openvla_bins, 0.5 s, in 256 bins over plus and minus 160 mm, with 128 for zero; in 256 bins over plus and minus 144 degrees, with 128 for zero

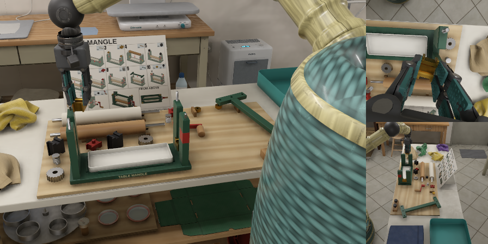R -290 -73 1047, 0 88 48, -100 0 1, 30. Base. Camera 706, 2 -87 -49

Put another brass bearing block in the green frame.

110 141 119 128 119 123 45 128 128 128
